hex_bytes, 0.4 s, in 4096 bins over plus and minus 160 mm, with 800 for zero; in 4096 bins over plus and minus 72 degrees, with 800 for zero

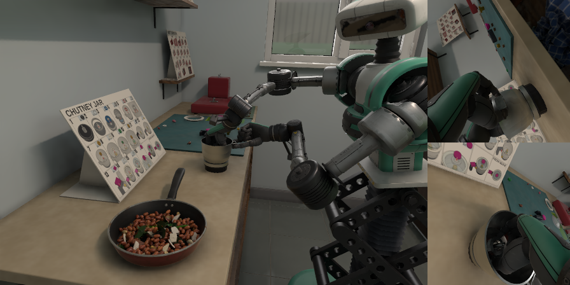R 20 387 1019, 6 100 5, -68 1 73, 27, tips 16 19 125, 15 76 125, 7 45 65, -10 42 58, -22 41 53. L 89 352 1033, -92 30 -24, 25 0 -97, 12, tips 15 -28 124, 15 -65 125, 7 -45 63, -10 -43 56, -22 -41 51. Base. Camera 1244, 1 32 95, 100 -3 0

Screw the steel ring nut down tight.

7F58038107E17F36CFB927F28068008008008008007FE8408017E48338067F4870800800800800800800FFF800800800800800800800800800800800800800800800800800800
